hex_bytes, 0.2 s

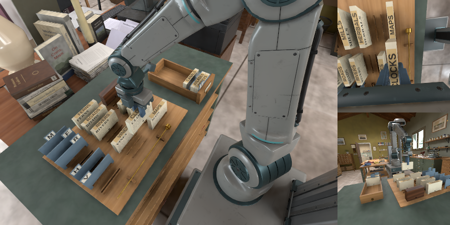R -114 515 379, 0 100 0, 85 0 -53, 20. Base. Camera 697, -1 81 59, 100 2 0

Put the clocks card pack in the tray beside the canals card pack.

A5E7EE8267FB82F7FFFFF800800800
